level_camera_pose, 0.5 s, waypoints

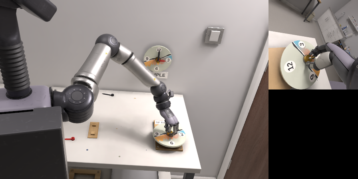R 207 768 867, 0 100 0, 58 0 -82, 18, tips 11 22 104, 20 54 105, 5 52 104, -8 35 49. Base. Camera 830, 3 54 84, 100 -6 0
R552692467500600500558500418018t500500500i500500500m500500500r500500500 B500500500

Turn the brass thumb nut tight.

R552692467500600500452500412003t505513497i499495498m500497499r500501498
